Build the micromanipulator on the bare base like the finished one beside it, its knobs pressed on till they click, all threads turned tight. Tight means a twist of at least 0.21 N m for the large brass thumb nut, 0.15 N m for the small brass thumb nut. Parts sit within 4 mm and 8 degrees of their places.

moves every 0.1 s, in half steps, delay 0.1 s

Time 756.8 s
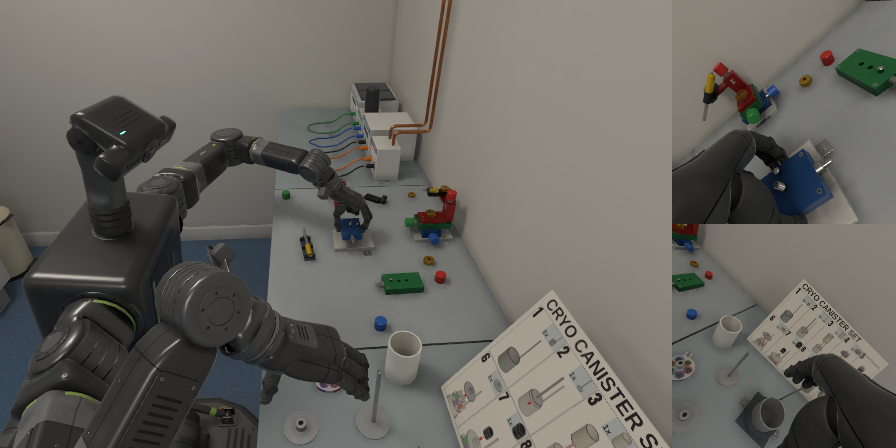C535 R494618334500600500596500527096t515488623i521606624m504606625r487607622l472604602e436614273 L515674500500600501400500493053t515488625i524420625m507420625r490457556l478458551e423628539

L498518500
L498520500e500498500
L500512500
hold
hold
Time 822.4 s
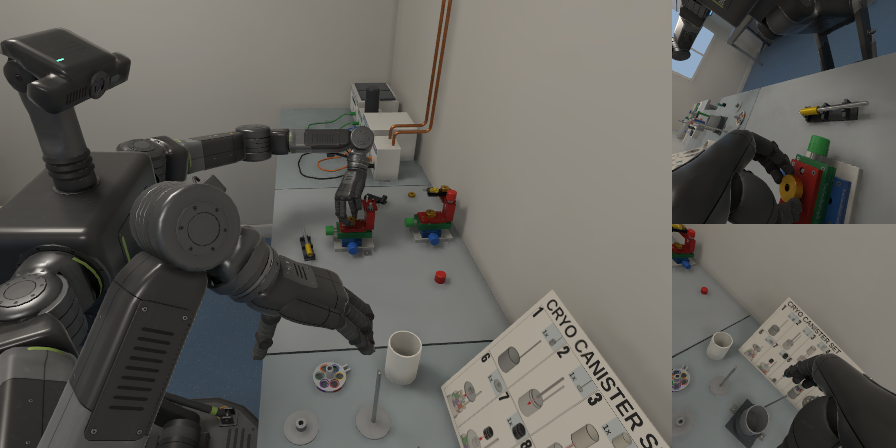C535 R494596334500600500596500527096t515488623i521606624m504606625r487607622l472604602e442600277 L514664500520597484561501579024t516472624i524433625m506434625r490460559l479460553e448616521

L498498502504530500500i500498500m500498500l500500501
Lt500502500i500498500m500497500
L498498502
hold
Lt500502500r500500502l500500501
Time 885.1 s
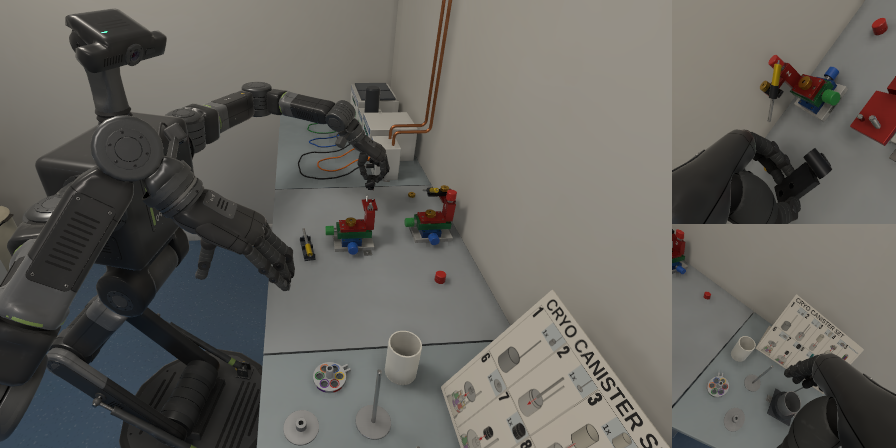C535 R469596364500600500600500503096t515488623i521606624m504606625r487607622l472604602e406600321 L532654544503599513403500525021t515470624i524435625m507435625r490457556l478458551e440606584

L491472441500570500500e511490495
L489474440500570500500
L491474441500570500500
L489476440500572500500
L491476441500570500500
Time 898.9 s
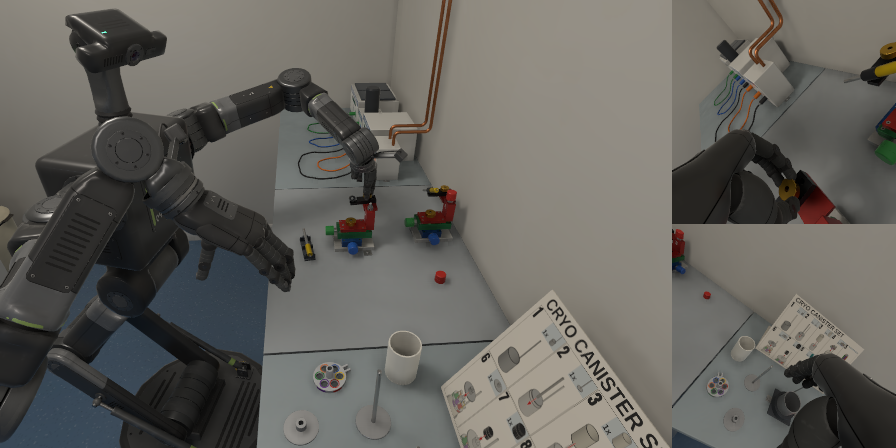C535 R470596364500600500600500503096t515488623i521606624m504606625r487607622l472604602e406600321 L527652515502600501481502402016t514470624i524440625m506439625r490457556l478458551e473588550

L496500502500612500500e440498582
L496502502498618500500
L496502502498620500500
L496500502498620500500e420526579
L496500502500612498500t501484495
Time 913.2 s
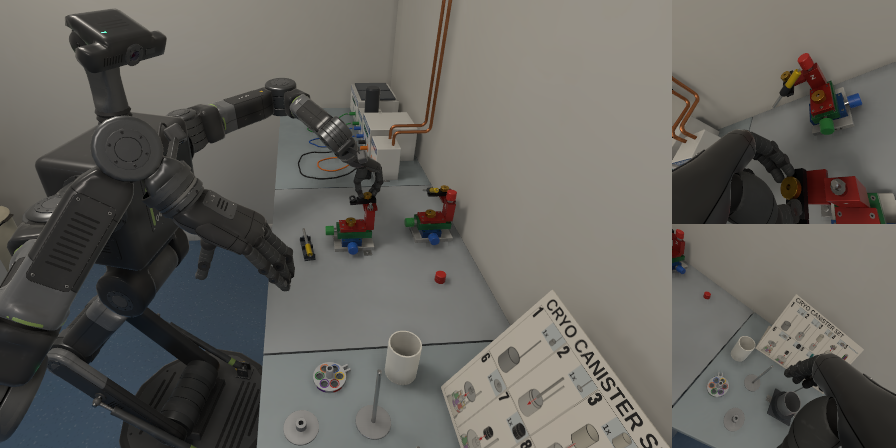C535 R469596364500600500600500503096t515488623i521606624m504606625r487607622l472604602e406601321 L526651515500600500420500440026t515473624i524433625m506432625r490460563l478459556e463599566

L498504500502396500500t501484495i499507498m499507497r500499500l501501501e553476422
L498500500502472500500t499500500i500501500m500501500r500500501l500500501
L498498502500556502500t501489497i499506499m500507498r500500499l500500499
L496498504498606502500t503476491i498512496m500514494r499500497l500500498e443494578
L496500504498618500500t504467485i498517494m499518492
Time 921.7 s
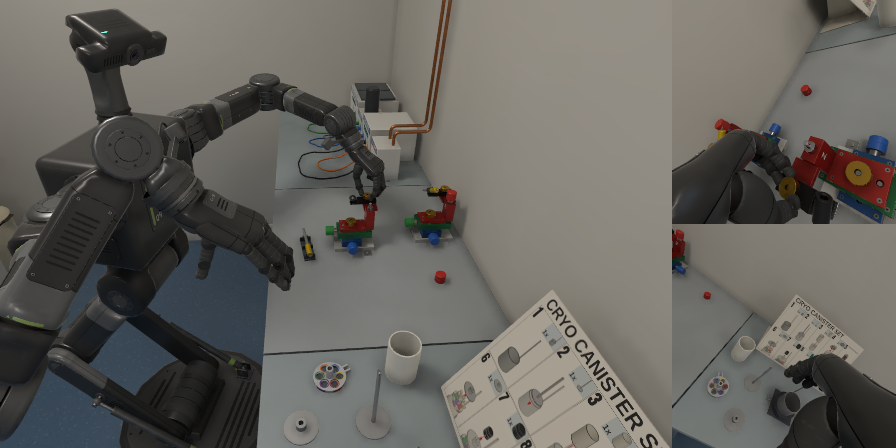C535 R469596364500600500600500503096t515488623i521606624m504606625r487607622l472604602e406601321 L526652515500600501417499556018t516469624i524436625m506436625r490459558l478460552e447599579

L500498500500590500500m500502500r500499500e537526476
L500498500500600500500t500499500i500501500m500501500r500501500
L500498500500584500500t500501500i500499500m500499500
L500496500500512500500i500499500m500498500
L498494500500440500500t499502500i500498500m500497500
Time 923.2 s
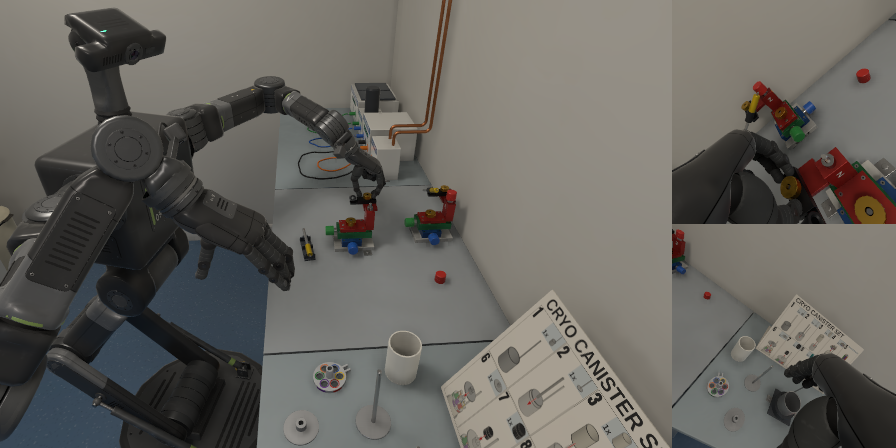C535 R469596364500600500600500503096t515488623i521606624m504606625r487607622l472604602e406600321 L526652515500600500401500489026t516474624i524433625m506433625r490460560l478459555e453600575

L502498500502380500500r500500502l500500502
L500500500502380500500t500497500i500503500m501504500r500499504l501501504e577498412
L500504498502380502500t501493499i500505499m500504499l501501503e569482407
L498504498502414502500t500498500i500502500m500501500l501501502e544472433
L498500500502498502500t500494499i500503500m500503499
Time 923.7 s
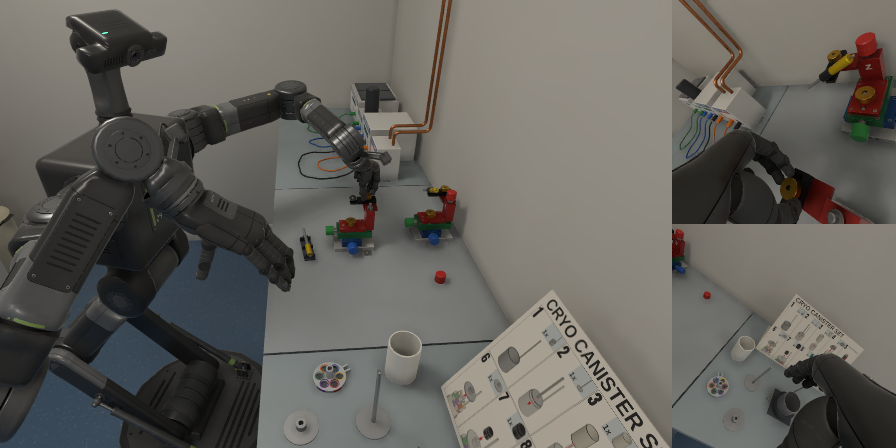C535 R470596364500600500600500503096t515488623i521606624m504606625r487607622l472604602e406601321 L527652515500600500457500410022t515471624i524435625m506435625r490460565l479460559e471597557

L496500502500576502500t501487496i499506498m500508497r500500497l500500498
L494498503498612500500t501485495i499508497m500509496e440496580
L494498503498618500500t500491497i499505498m500506498l501500497
L496498504500620500500t499490497i499506499m500507498r500500497l501499497
L498498504500618500500t498488496i499507498m500508497
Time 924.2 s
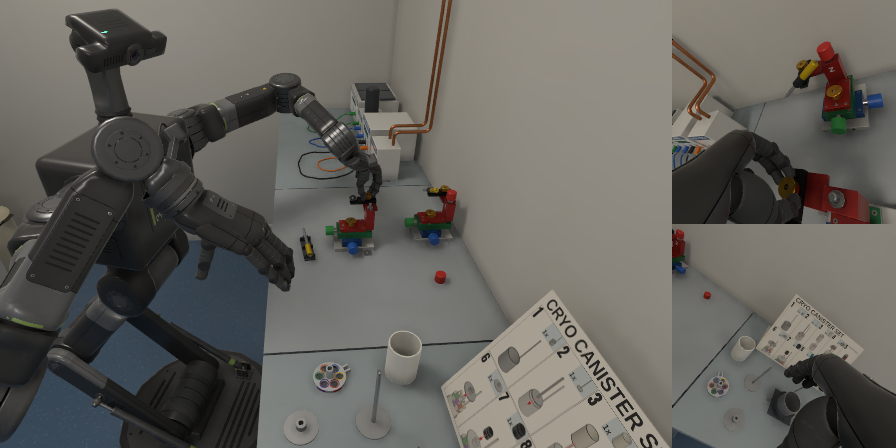C535 R469596364500600500600500503096t515488623i521606624m504606625r487607622l472604602e406601321 L526653515500600500420500440017t517468624i524436625m506435625r490460563l479461557e463595566

L498498502500608500500r500500497l500500498e435512559
L498498502498602500500t498489497i499506498m500507498r499500497l500500498
L498498504498594500500t498491497i499505499l500500498
L500496504498588500500t499491498r500499498l500499498
L500498502498582500500t499492498i500504499m500506498r500499498l500499498
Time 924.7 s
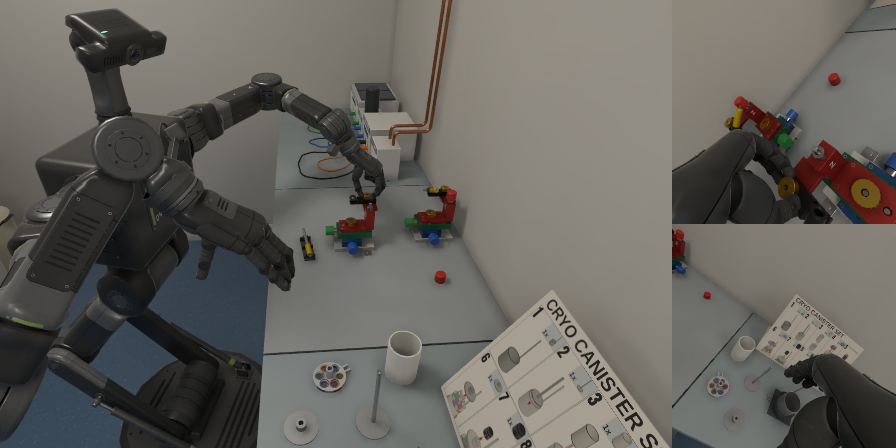C535 R469596364500600500600500503096t515488623i521606624m504606625r487607622l472604602e406601321 L526653515500600501404499529017t516468624i524437625m506435625r490460559l479460553e448598579

L502498502498582500500t499493498
L502498502500584500500t498495498i500502499m500504498r500499499l500499499
L502496502500588500500t499497499i500501500m500503499
L502498502500598502500t500499500i500501500m500501500l500500501e548528465
L502498500498598502500t499500500i499500500m500499500r500501501l500501501
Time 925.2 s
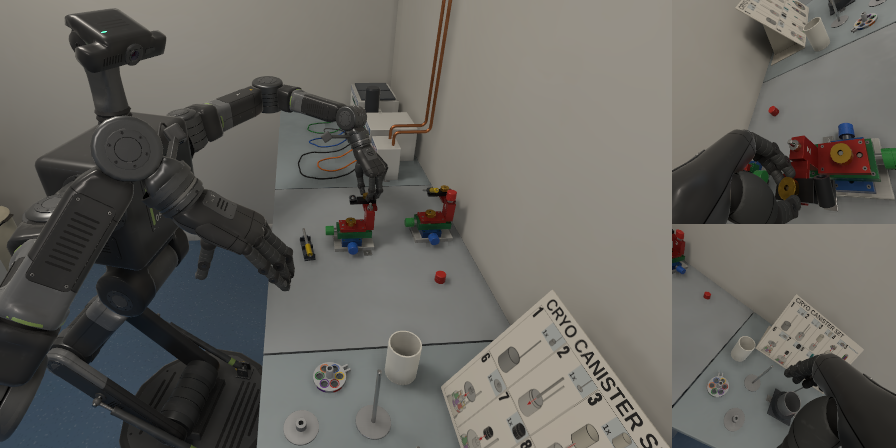C535 R469596364500600500600500503096t515488623i521606624m504606625r487607622l472604602e406601321 L526653515500600502448499585019t516469624i524436625m507435625r490458556l478458551e450601577

L500498500498566502500t499501500i499500500m500498500
L498498500500526500500t500501500i500498500m500497500
Lt500502500i500497500m500497500
L498498500
Lr500500502l501500501
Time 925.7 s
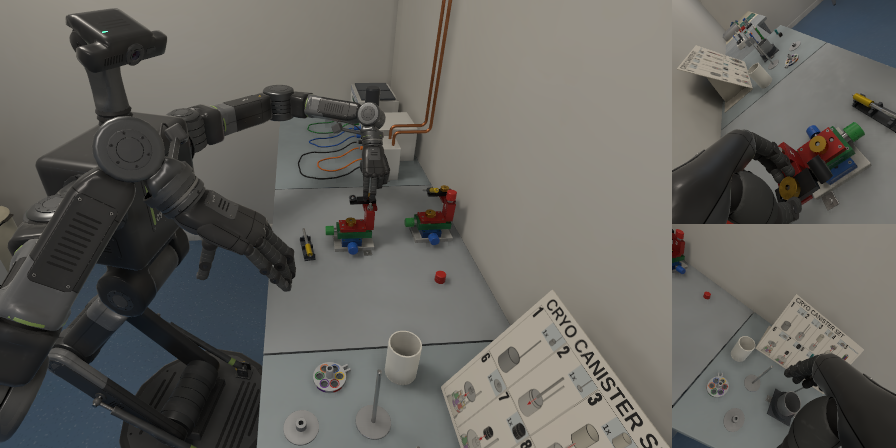C535 R470596364500600500600500503096t515488623i521606624m504606625r487607622l472604602e406600321 L527653515500600501492499600024t516471624i524434625m507432625r490459557l478459552e458604571

L500496500500474500500t499502500l501501504
L498494502500432498500r500500504
L496492502500408498500r500500504l500500503
L494492499498406498500l500500503
L494496497498412500500r500500502l500500502e467484522
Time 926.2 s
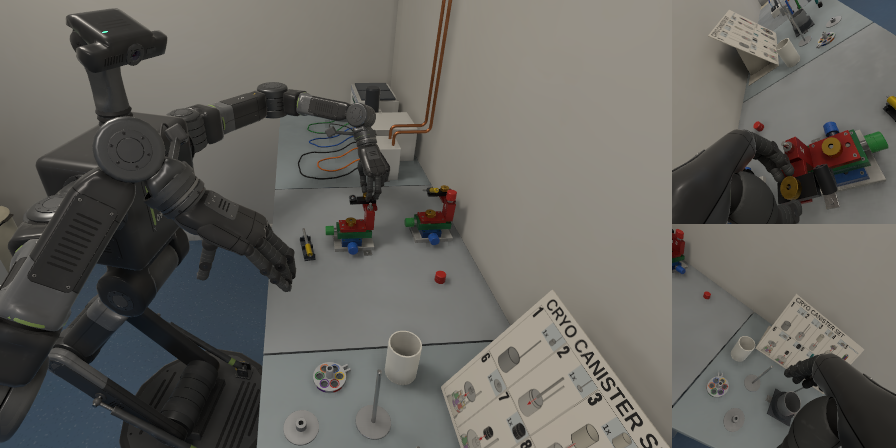C535 R470596364500600500600500503096t515488623i521606624m504606625r487607622l472604602e406600321 L527652516500600501456499590027t515474624i524433625m507432625r490460562l479460556e452603577

L496498498498414500500r500500502
L500498498500412500500i500501500m500501500r500500503l500501502
L500500498500410500500
L500502498500406500500t501489498i499506499m499505499r499500500l501500500e524506485
L500502500500436498500t500496500i500503500m500504500r500500501l501500500
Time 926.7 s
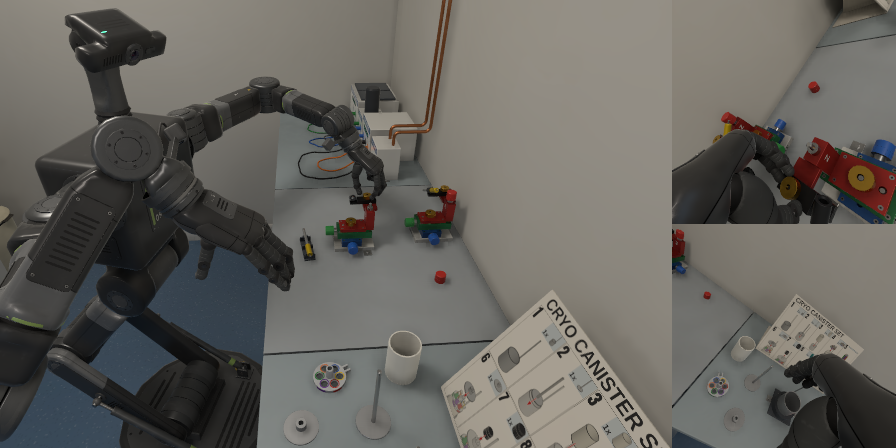C535 R469596364500600500600500503096t515488623i521606624m504606625r487607622l472604602e406600321 L526652515499600501406499535027t515474624i524433625m507432625r490460566l478461560e448601579

L500500500500506498500t501489497i499506498m500506498r500500499l500500499
L500500502500566500500t502480492i499510496m500511495r500500497l500500497
L500500504500588502500t503478491i499511496m499511495
L500498502500588500500t501482493i499509497m499509496r500500497
L500498502500588500500t500481493i498510497m500510496r500500497l501499498
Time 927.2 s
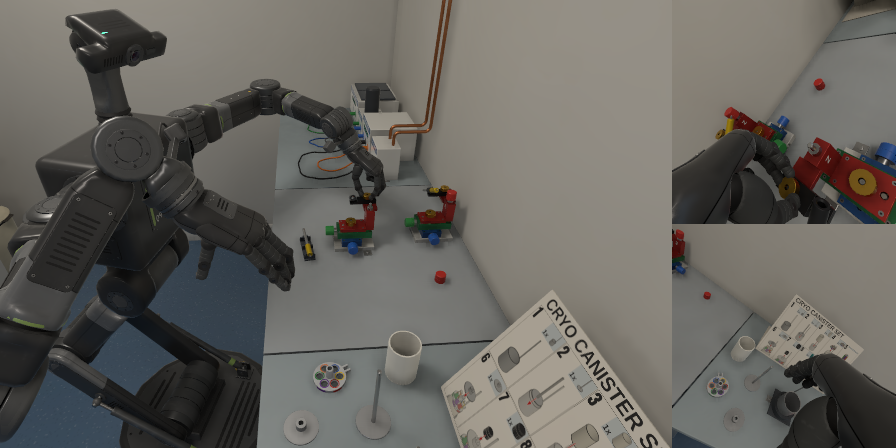C535 R469596364500600500600500503096t515488623i521606624m504606625r487607622l472604602e406601321 L526652515500600501410499543016t517467623i524437624m506436624r490460563l479461557e447603579

L502498500500590500500m500509496l501499498
L502498500500594500500t499489496i499507498m500505498r500500499l500500499
L500498500500600500500t499498500i500501500m500501500r500500501l500501501e553506462
L498498500498592500500t498501500i501500500m500498500r500500502
L500496500498556498500t497502500i500499500m500498500
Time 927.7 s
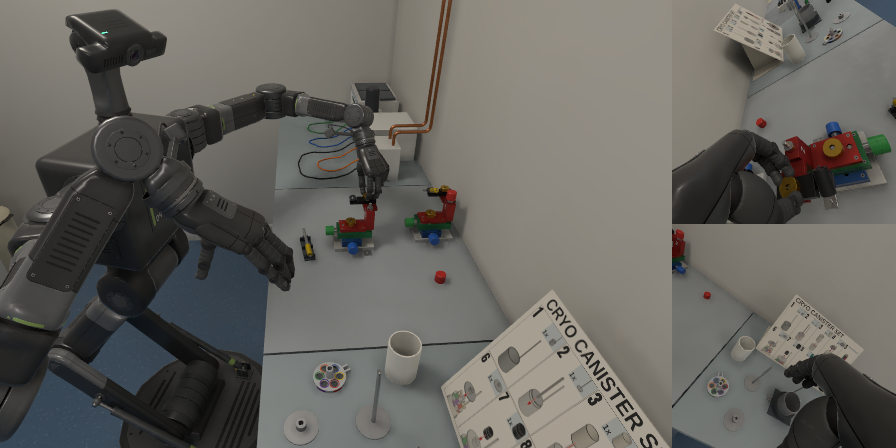C535 R469596364500600500600500503096t515488623i521606624m504606625r487607622l472604602e406601321 L526652516499600501467499594016t521467623i523436625m505436624r490460561l479460555e454605575

Li500498500m500498500
hold
Lm500500501
L498498500500498500500i500501500m500501500
L498498500502466502500m500501500
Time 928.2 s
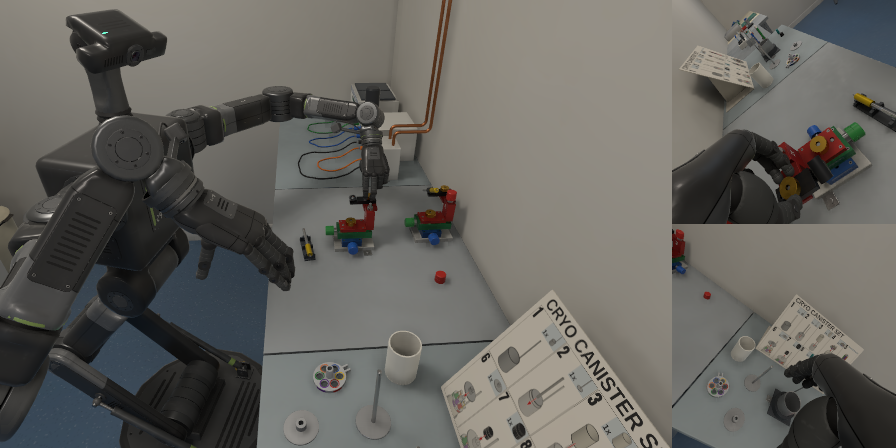C535 R469596364500600500600500503096t515488623i521606624m504606625r487607622l472604602e406601321 L527652516500600500491500600021t518470623i524434625m505434625r490460562l479461556e458605572

L498496500502426502500
L496496500500406500500t499498499
L496494500500408498500e456484531
L496498498500410498500t497504501i500499500m501503500r500500504l500500504
L498500498500412500500t498501501i500501500m501501500
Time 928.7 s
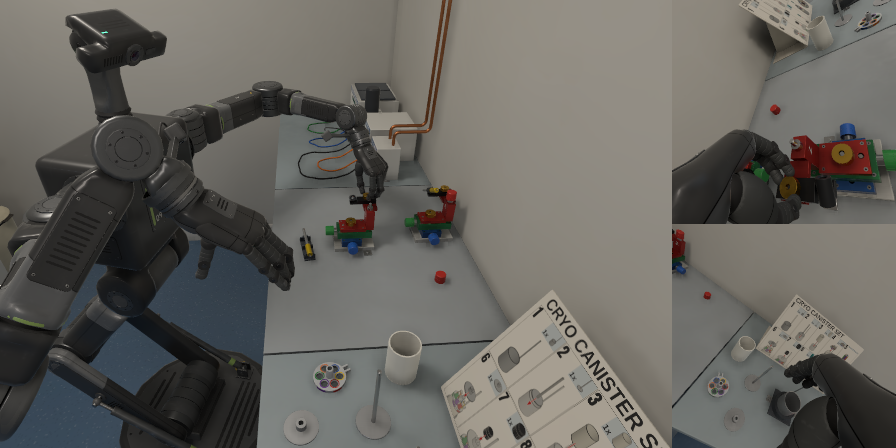C535 R469596364500600500600500503096t515488623i521606624m504606625r487607622l472604602e406601321 L526652516499600501434499575020t517469623i524434625m505434625r490460562l479461556e449604578

L498504498498414500500t500485496i499508498m500507497r500500501l500500501
L500502500500440498500t503469488i498516495m499514494r500500497l501500497
Lt504467485i498517494m499516492
L500500502500520500500t503476491i498511497m500513495r500500497l501499497
L502500504500558502500t504474489i497512496m500515494r500500497l501500498
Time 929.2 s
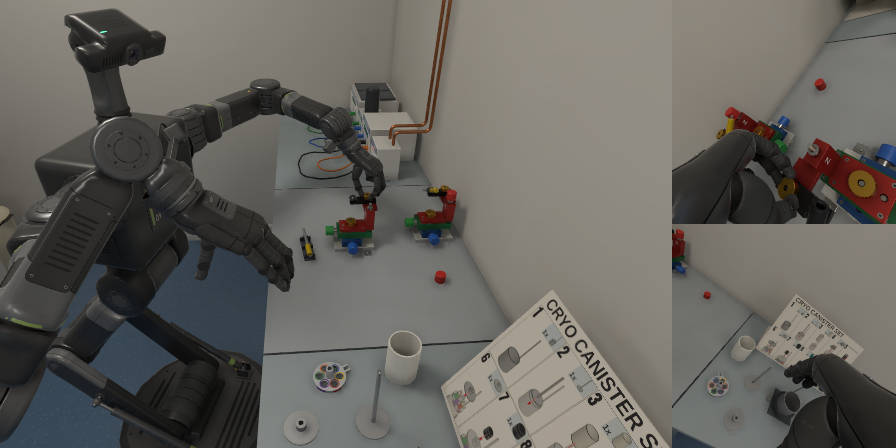C535 R469596364500600500600500503096t515488623i521606624m504606625r487607622l472604602e406600321 L526652515500600501407500536015t515467623i524439624m506435624r490460563l479461556e448602579

L502500504500580502500t504471487i497513496m500517493l500500498
L502500504500588502500t503468485i497516494m499519492r500500497l500500498
L502500502498588502500t499468485m500517492l500500498e528502481
L500500500498596502500t496471486r499499497l500499498
L500500500500600500500t493474488i498516494m501513494
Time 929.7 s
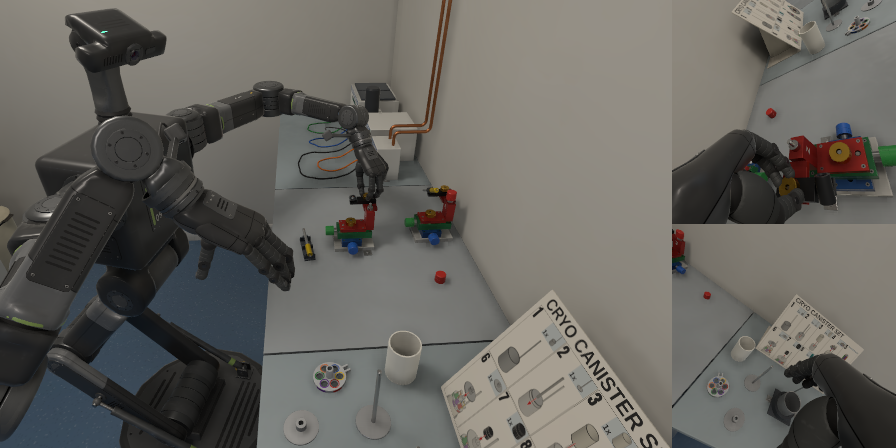C535 R469596364500600500600500503096t515488623i521606624m504606625r487607622l472604602e406601321 L526652516499600501451499587013t524465623i523437625m505438624r491460559l479460553e450603578

L498498500500576500500t491476490i498515495m500512495l500499499
Lt488478491i498514495m500510496r500499499l500499499
L494498497500510500500t488479491i498514495m501508496
Lt488480492i499513496m501507497r500498499l500499499
Lt489481492i499512496m501506497
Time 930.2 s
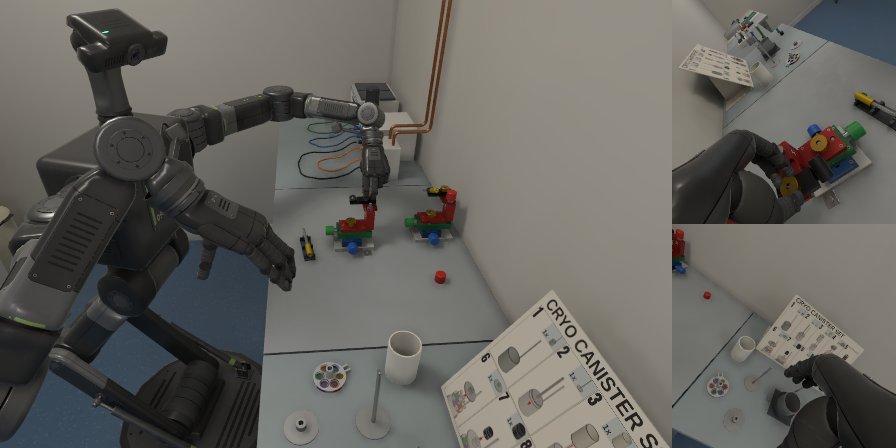C535 R470596364500600500600500503096t515488623i521606624m504606625r487607622l472604602e406601321 L527652516500600501491500600015t521467623i523436625m505439624r490459556l478459551e458605571

Lt494488496i499508498m501504498r500499500
Lt501498500i499501500m500501500r500501500
Lt502500500i499499500m500499500l500501501
Lt502500500i500499500m500498500r500501500
Lt501501499i500498500m500497500
Li500497500m500498500
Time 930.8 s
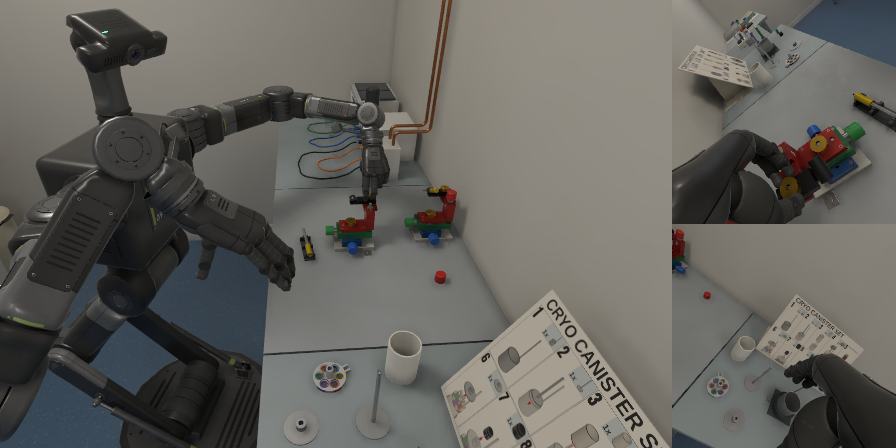C535 R470596364500600500600500503096t515488623i521606624m504606625r487607622l472604602e406601321 L527652515500600501492499600019t521470624i523435625m504438624r490459556l478459552e458605571

Lt500502500i500498500m500498500
Lt500502500
L500496502500484500500t499502500r500500501
L500496502500444500500t497502501m501498501r500502503l501501504
L498494502500412500500t496502501r500501506l501501503
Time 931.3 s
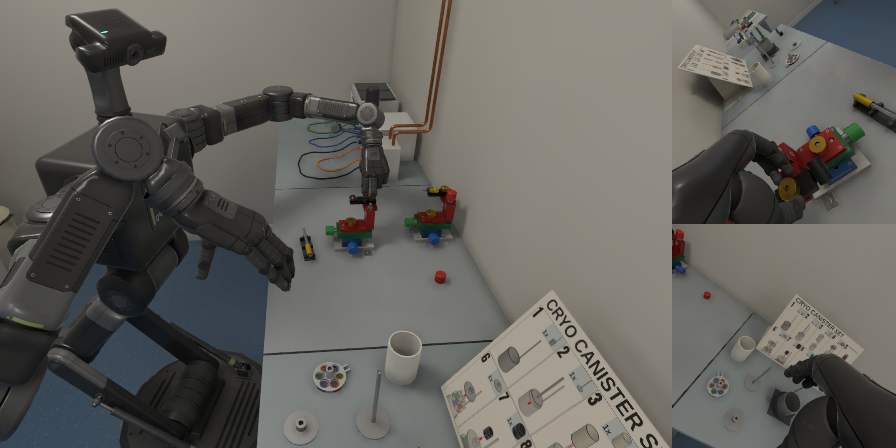C535 R470596364500600500600500503096t515488623i521606624m504606625r487607622l472604602e406601321 L527653515500600501489499599024t521472623i523432625m504435624r490459557l478459552e458605572

L494494499500406498500t496502501m501498501r500501504e451482537
L494494497500410498500t496499500i500502500m501501500r500500506l501501505
L496498498500412500500t498495500i500505500m501505500
L500500498498412500500t499495500i500505500
L500502500498424500500t500495500i500505500m500500499l500500501
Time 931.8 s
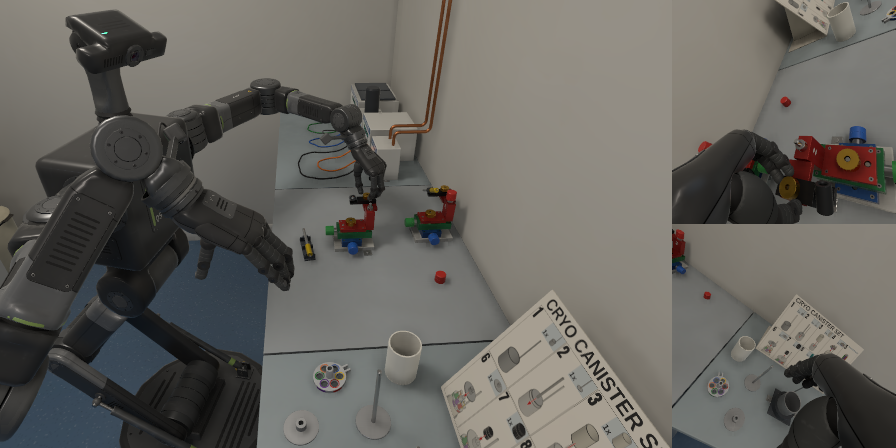C535 R469596364500600500600500503096t515488623i521606624m504606625r487607622l472604602e406601321 L526652515499600501424499565024t515472624i523434626m506433626r490460565l479461558e448602579

L500502500500454498500t500494498i500503499m500504498
L500500502500496500500t502482493i499508496m500510495r500499498l500500498
L500500502500540500500t503480493i498509497m500511496r500500497l501500497
L500498504500572502500t503479493i498510497m499511496r500500497
L500498502500584500500t502477491i498512496m499512495r500500497l501499497
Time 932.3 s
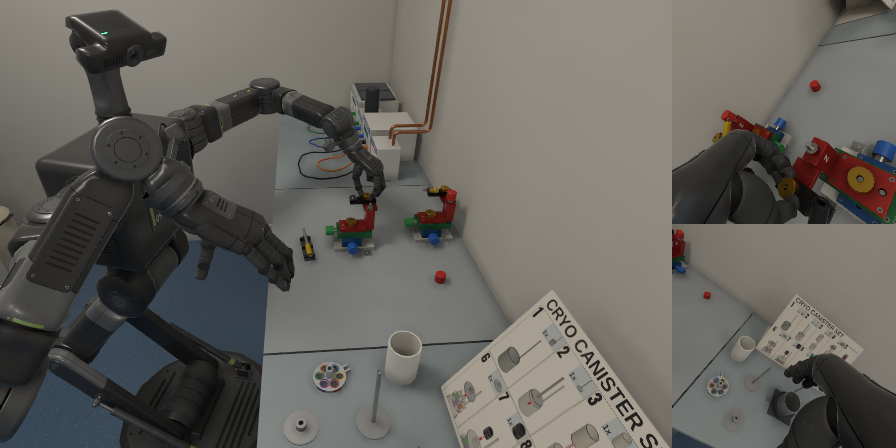C535 R469596364500600500600500503096t515488623i521606624m504606625r487607622l472604602e406601321 L526653515500600501408499540017t515468623i524437625m506435625r490460565l479461558e447602580

L500498500500588500500t500476490i498514495m500512495r500500497
L500498500500590500500t498475489i498516494m500512495r500500497l500500498e535502476
L498498498500600500500t495473488i498518493m500512495r500500497l500500498
L500496500498592500500t493473487m500513494l500500498
L500496500498556500500t491476489i498515495r500499498l500499498
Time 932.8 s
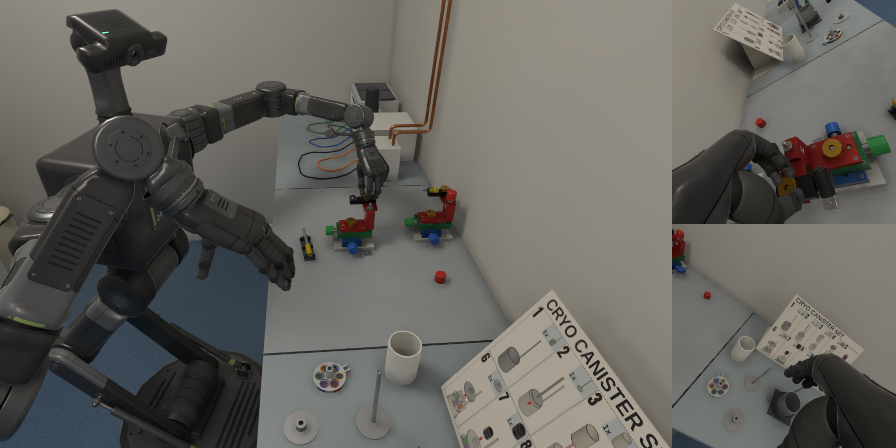C535 R469596364500600500600500503096t515488623i521606624m504606625r487607622l472604602e406601321 L526653515499600501467499594012t524464623i524438625m505438624r491460560l479461554e454603575

Lt488478490i498513495m501511495
Lt486481492i498509497r499499498l500499499
Lt486483493i498505498m501511496r499499499l500499499
Lt490487495i499503499m500509496
Lt496494498i500502499m500504498
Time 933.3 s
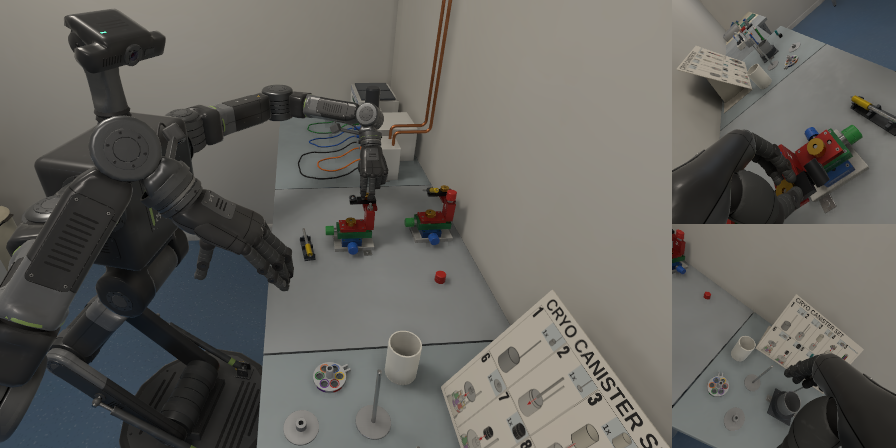C535 R469596364500600500600500503096t515488623i521606624m504606625r487607622l472604602e406601321 L525653515499600500492500600009t522464623i523442623m506437625r490459557l478459551e458604572

Lt501500500i501500500m499500500r501501501l500501501
Lt501500500i500499500
Lt499501500i500499500m500499500
Lt498502500i500498500m500498500
L504498502t498505500i500496500m500496500
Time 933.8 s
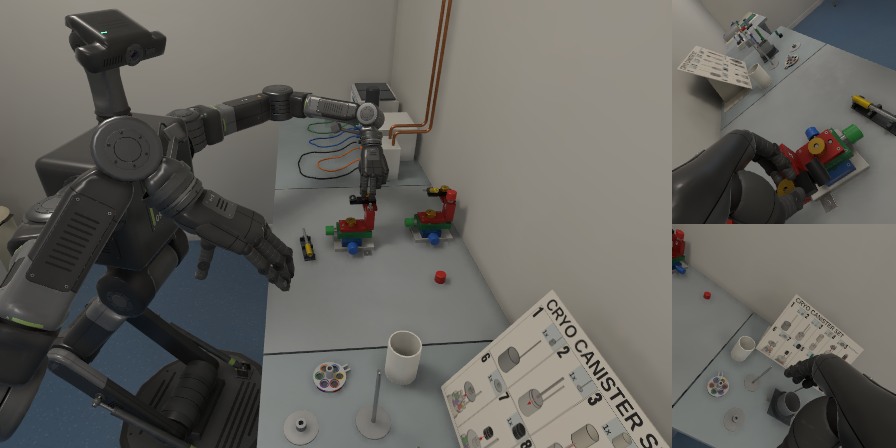C535 R469596364500600500600500503096t515488623i521606624m504606625r487607622l472604602e406601321 L526653515499600500492500600013t525465623i524440624m505435625r491460558l478460552e458604571

Lt493509501i500493501m500495500r499500503l501501502
Lt490510501i499492501m501498500r499501504l501502503
Lt493506501i499494501m501499500l500501505
Li500498500r500499504l500500504
Lt499500500r500499504
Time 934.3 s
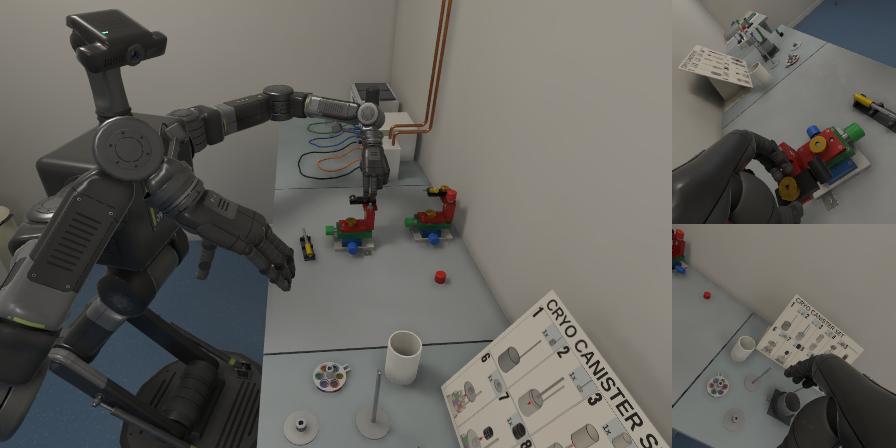C535 R470596364500600500600500503096t515488623i521606624m504606625r487607622l472604602e406601321 L527653515499600500491500600031t516476624i523430625m506431625r490461562l478461556e458604571

Li500501500l501500502
Lr500500502
Ll500500501
hold
L500488500500498500500t500505500i500494500m500494500
L500460498500490500500t500506500
L514444482500478500500
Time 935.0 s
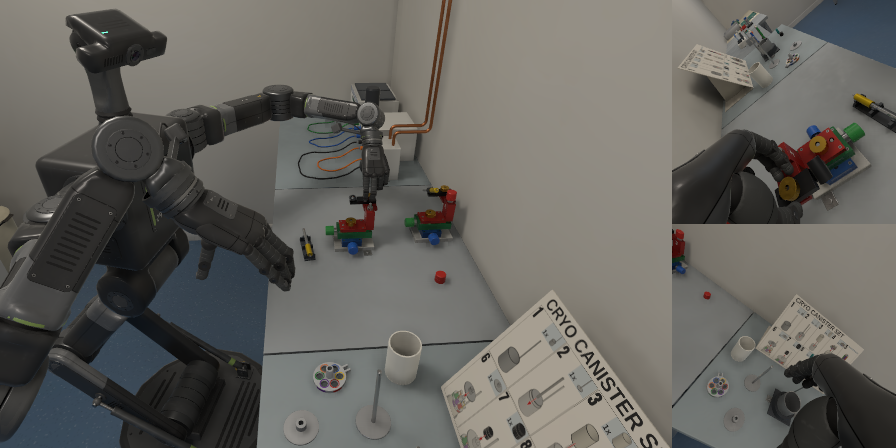C535 R470596364500600500600500503096t515488623i521606624m504606625r487607622l472604602e406601321 L527652515499600501491499600032t515477624i523430625m506429625r490460566l479461559e458604571

L540460448500462500500
L564488415500450500500e543480457
L576508400500444500500
L580518399500440498500
L580526401500440498500
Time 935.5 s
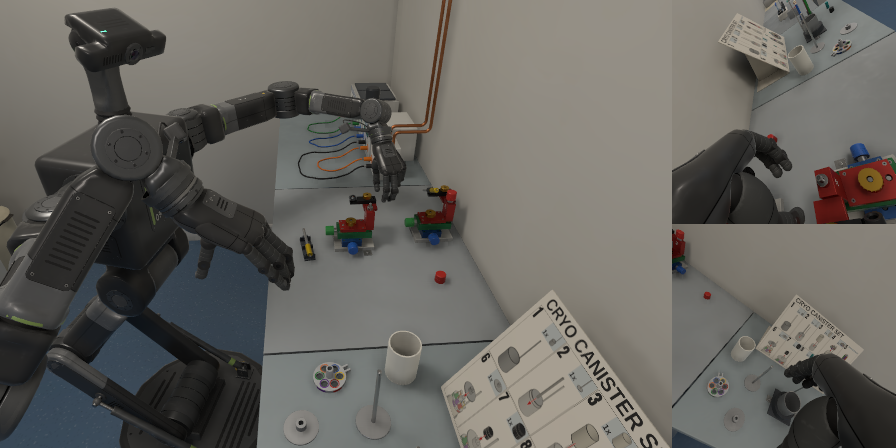C535 R469596364500600500600500503096t515488623i521606624m504606625r487607622l472604602e406600321 L538645501499600500458499591042t515482624i524425625m506425625r490460566l478461559e465600564

L580526401500440498500
L578526402500442498500e558484398
L578528402500440498500
L578530402500440498500
L573542406500442498500
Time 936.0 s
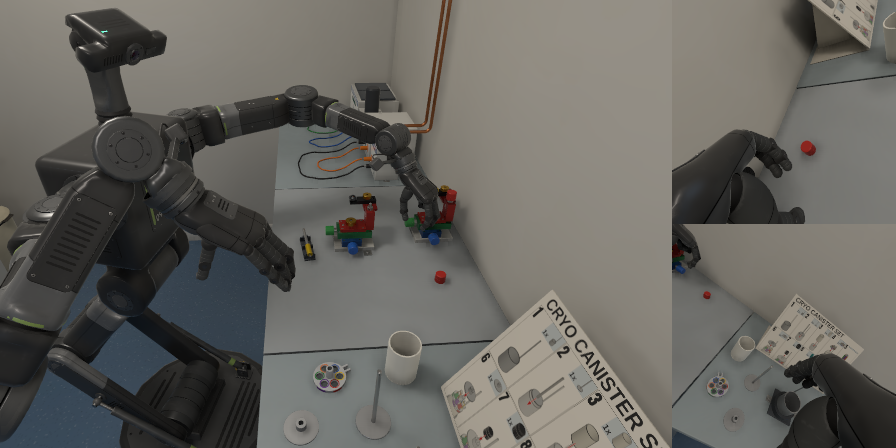C535 R470596364500600500600500503096t515488623i521606624m504606625r487607622l472604602e406600321 L558652477498600500419499559042t515482624i524425625m506425625r490460566l478461559e479597541

L566560417502442498500
L552576438502446498500
L528576465500458496500
L509562489500474496500
L502534502500488498500
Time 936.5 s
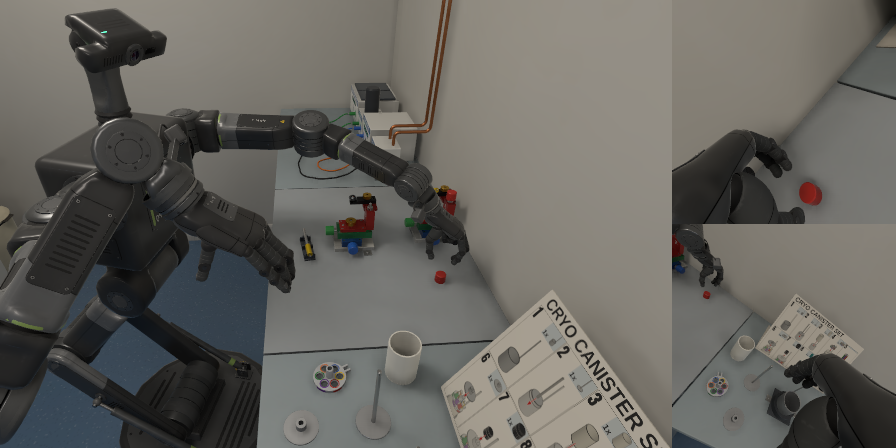C535 R470596363500600501600500503096t515488623i521606624m504606625r487607622l472604602e406600321 L573667458499600500401499517042t515482624i524425625m506425625r490460566l478461559e486605509

hold
hold
hold
L496520502e501504492
L496538502500498498500e499516490
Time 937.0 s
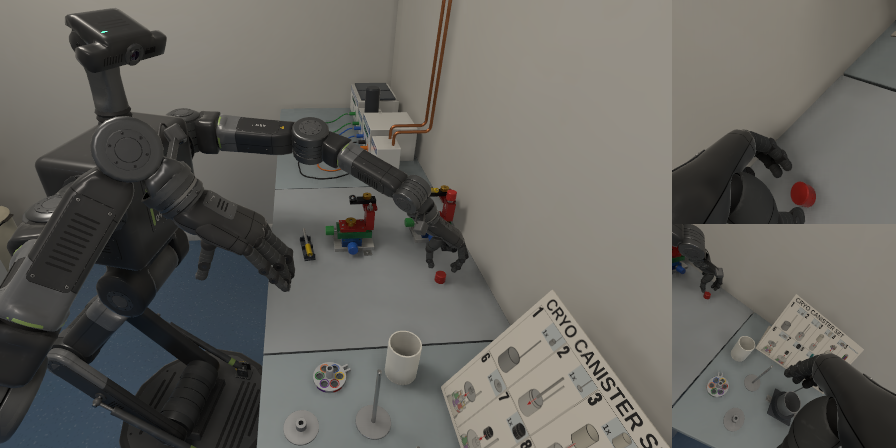C535 R469596364500600500600500503096t515488623i521606624m504606625r487607622l472604602e406600321 L573672458499600500401499512042t515482624i524425625m506425625r490460566l478461559e486608506

L496544502e497524490
L498532502e497522490
L498518504500500500500
hold
hold
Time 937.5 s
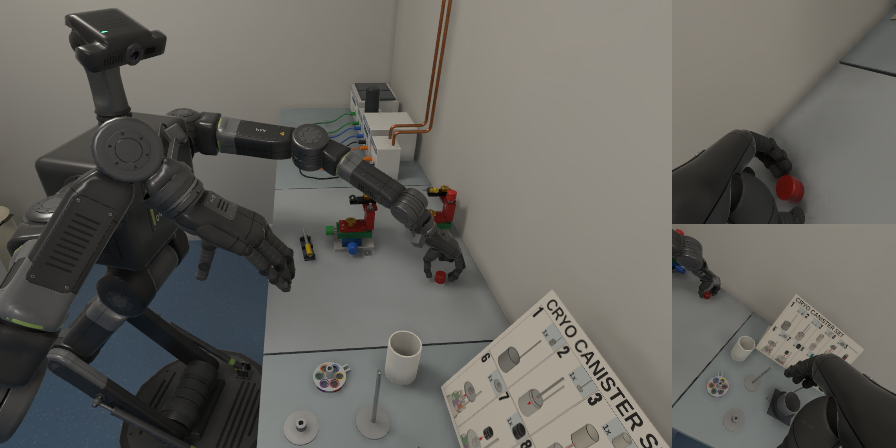C535 R470596364500600501600500503096t515488623i521606624m504606625r487607622l472604602e406600321 L573680458500600501401500511042t515482624i524425625m506425625r490460566l478461559e485611504

Lt500497500i500502500m500503500
Lt500492500i500507500m500508500
Lt500488500i500511500m500512500
Lt500490500i500511500m500511500
Lt500492500i500504500m500505500
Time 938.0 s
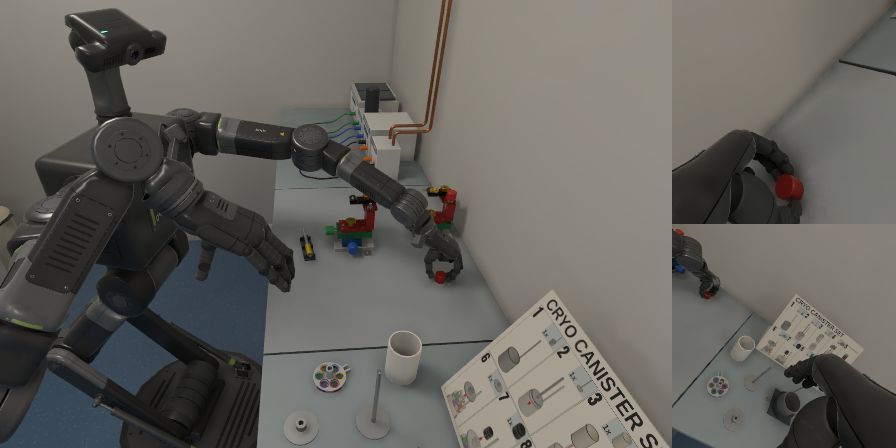C535 R470596363500600501600500503096t515488623i521606624m504606625r487607622l472604602e406600321 L573681458500600501401500511024t515473624i524434625m506434625r490460566l478461559e485612504

Lt500498499i500500499m500501499
Lt501490497i499503499m500504498r500500498l500499498
Lt501484495i499508498m500509496r500500497l501500497
Lt501482494i499509497r500500497l501499497
Lt501482494i499511497m499511496r500500497l501499498
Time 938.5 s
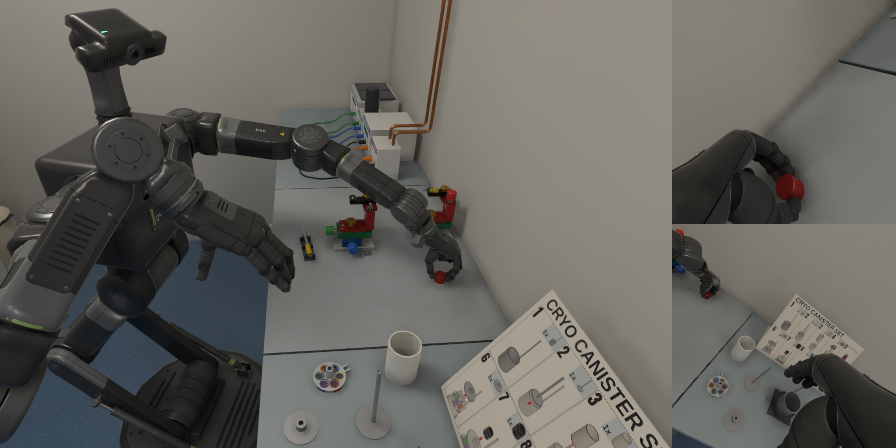C535 R470596363500600501600500503096t515488623i521606624m504606625r487607622l472604602e406600321 L573681458500600501401500511021t515471624i524435625m506436625r490460563l479461557e485612504

Lr500500497l501500498
Lr500500497l500500498
Lr500500497l500500498
hold
Li498509497r500499497l500499498
hold
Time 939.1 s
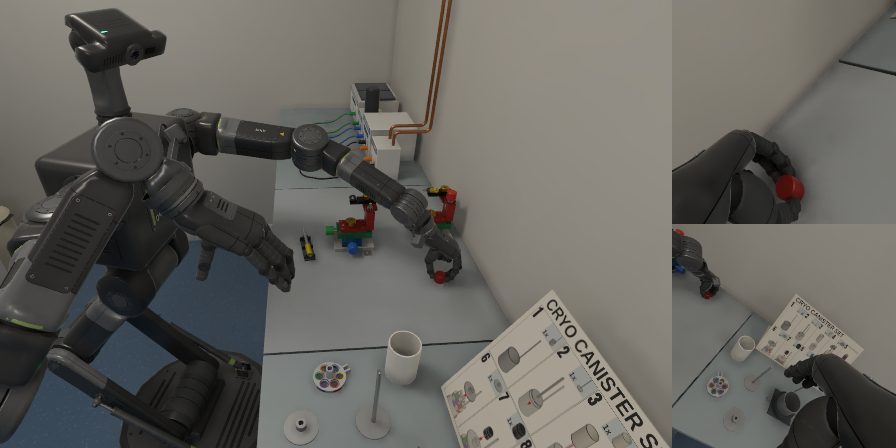C535 R470596364500600501600500503096t515488623i521606624m504606625r487607622l472604602e406600321 L573681458500600501401500511020t515471624i524436625m506437625r490460559l479460554e485611504

L498496504
Lr499499499l500499499
hold
hold
L498470502r500498499
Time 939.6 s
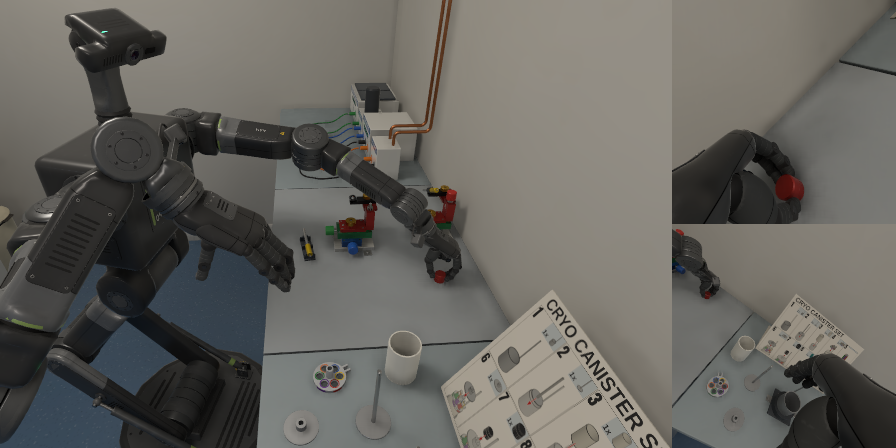C535 R470596364500600501600500503096t515488623i521606624m504606625r487607622l472604602e406600321 L573680458500600501401500511020t515471624i524436625m506437625r490458557l478458551e485611504

L494438503500502500500
L484406514
L468400531500502500500
L450402551500502500500e491422596
L432416565500504502500e479422608
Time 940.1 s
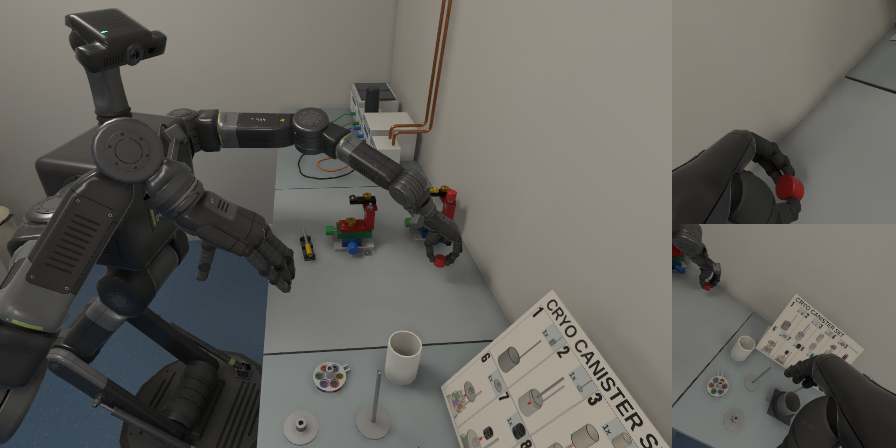C535 R470596363500600501600500503096t515488623i521606624m504606625r487607622l472604602e406600321 L570665461500600501401500512020t515471624i524436625m506437625r490457556l478458551e486601514

L418434577
L412450580500504502500
L410456582
L410458584e441470610
L410460584500504502500e434474603
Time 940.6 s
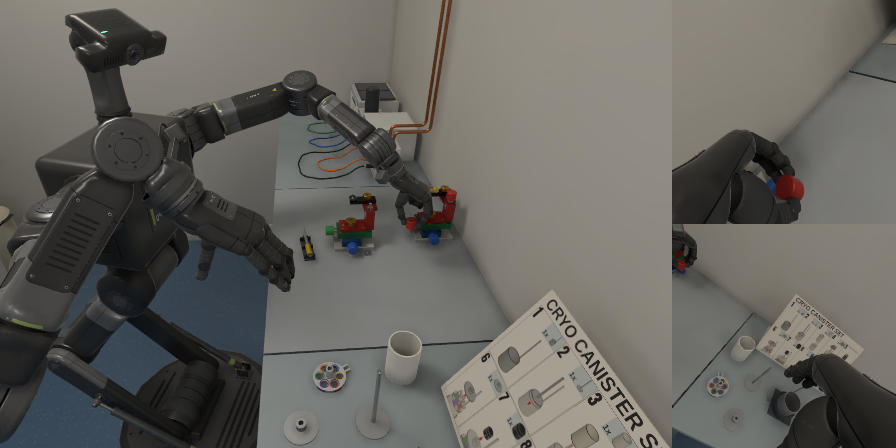C535 R470596364500600501600500503096t515488623i521606624m504606625r487607622l472604602e406600321 L551649479501600501401501514020t515471624i524436625m506437625r490457556l478458551e477586543

L412464582
L419470575
L432482563500502502500
L452502545
L473522527502502502500
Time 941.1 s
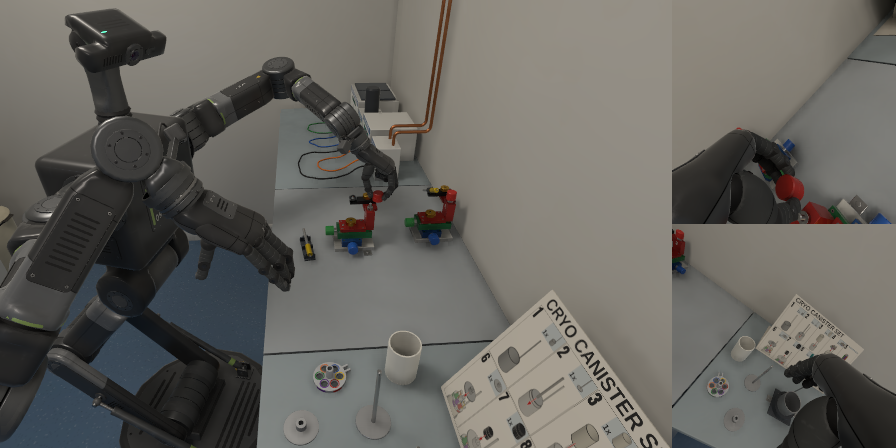C535 R469596364500600501600500503096t515488623i521606624m504606625r487607622l472604602e406601321 L531641497501600500401501516020t515471624i524436625m506437625r490457556l478458551e460584566

L488522513
L496510504
hold
hold
hold
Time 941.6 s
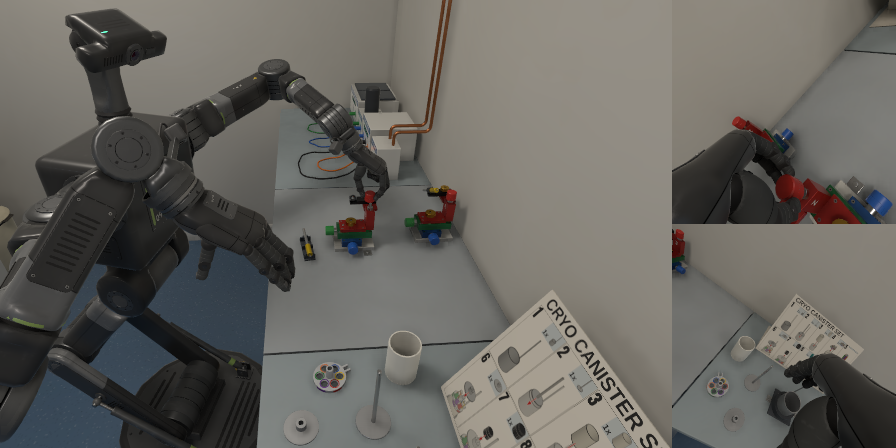C535 R470596364500600500600500503096t515488623i521606624m504606625r487607622l472604602e406601321 L527644501500600501401500517020t515471624i524436625m506437625r490457556l478458551e457586569

hold
hold
L500500500
hold
L500500500
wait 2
L502504502498500498500
L502512502498500496500
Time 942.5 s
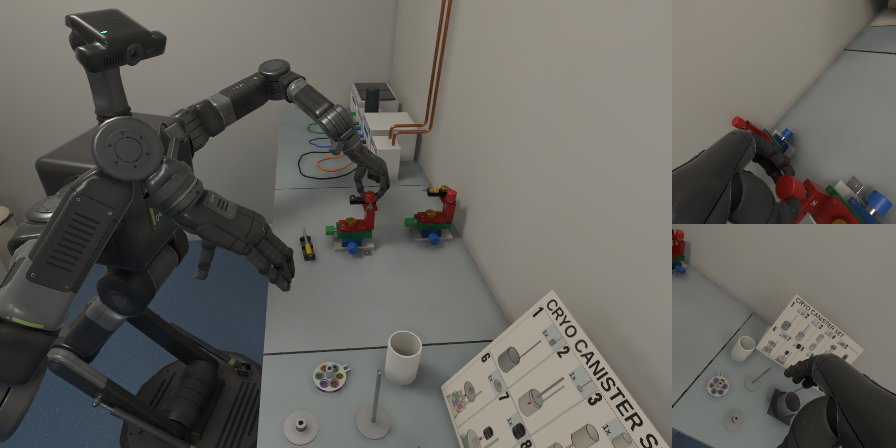C535 R469596364500600500600500503096t515488623i521606624m504606625r487607622l472604602e406601321 L527645500500600501401500517020t515471624i524436625m506437625r490457556l478458551e458586569

L502514502
L500510502
L500506502
L498508500
hold
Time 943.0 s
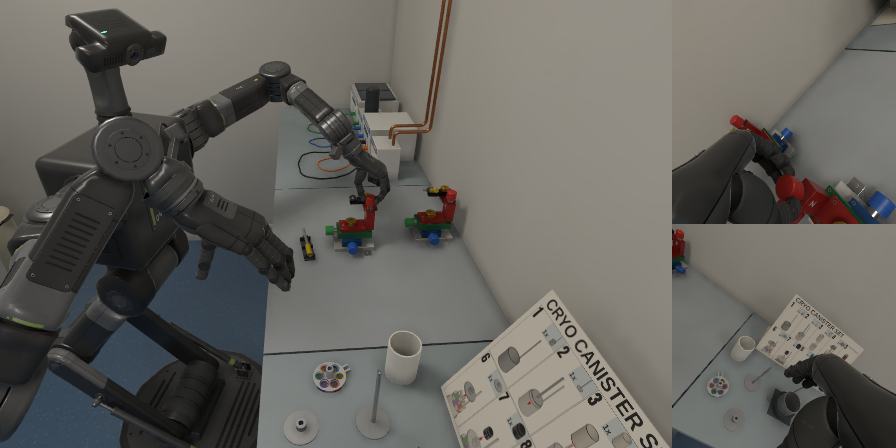C535 R469596364500600500600500503096t515488623i521606624m504606625r487607622l472604602e406601321 L528648501501600500401501517020t515471624i524436625m506437625r490457556l478458551e458588570

hold
hold
L498502502t501478492i498512496m500511495
L498508502t503466486i497518494m500517492
L498514502498500500500t503464484i497520493m500519491
L500514500t504463483
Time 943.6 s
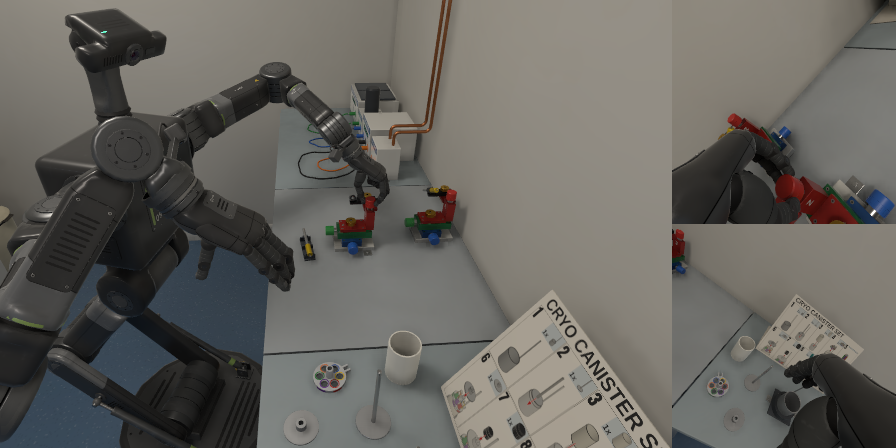C535 R469596364500600500600500503096t515488623i521606624m504606625r487607622l472604602e406601321 L528650501501600500402501517019t515470624i523436625m506437625r490457556l478458551e458588570

L498514500
L498518502
L498520502
L498516500e502494496
L498508500e502496496
